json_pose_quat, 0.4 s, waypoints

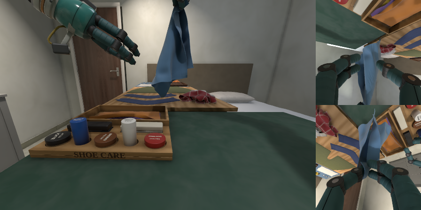R 592 -64 1178, 45 31 -84, -76 63 -17, 0, tips 0 -8 145, 12 5 145, -12 6 145. L 520 75 1026, 44 -72 -54, 85 53 -1, 30, tips 0 24 145, 12 -23 147, -12 -23 146. Base. Head 0 15. Camera 193 0 985, 97 0 -26, 0 -100 0
{"right": {"position": [0.592, -0.064, 1.178], "rotation": [0.281, -0.429, 0.857, 0.040], "gripper": 0.000, "thumb": [0.000, -0.008, 0.145], "index": [0.012, 0.005, 0.145], "middle": [-0.012, 0.006, 0.145]}, "left": {"position": [0.520, 0.075, 1.026], "rotation": [0.417, 0.425, 0.768, -0.236], "gripper": 0.030, "thumb": [0.000, 0.024, 0.145], "index": [0.012, -0.023, 0.147], "middle": [-0.012, -0.023, 0.146]}, "base": [0.000, 0.000, 0.000], "head": [-0.001, 0.262]}

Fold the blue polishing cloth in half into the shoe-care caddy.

{"right": {"position": [0.598, -0.070, 1.179], "rotation": [0.279, -0.339, 0.896, 0.060], "thumb": [0.000, -0.007, 0.144], "index": [0.012, 0.004, 0.144], "middle": [-0.012, 0.004, 0.144]}, "left": {"position": [0.518, 0.071, 1.027], "rotation": [0.425, 0.415, 0.771, -0.232], "middle": [-0.012, -0.024, 0.146]}}
